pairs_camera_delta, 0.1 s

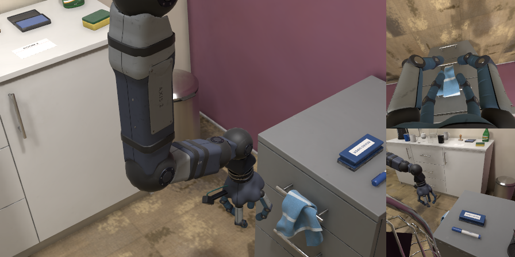R 136 215 1366, 16 72 67, 33 -68 65, 43, tips 0 -29 147, 29 0 146, 0 29 146, -29 0 147. Base. Camera 1615, -5 -80 -59

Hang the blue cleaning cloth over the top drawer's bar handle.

position x=-17 y=-22 z=-16 rotation rx=+0.1 ry=-0.4 rz=+0.5 grip=-1 thumb thumb_x=+0 thumb_y=-1 thumb_z=+0 index index_x=+1 index_y=+0 index_z=+0 middle middle_x=+0 middle_y=+0 middle_z=+0 ring ring_x=+0 ring_y=+0 ring_z=+0 | base forward=+0 left=+0 turn_left=+0.0
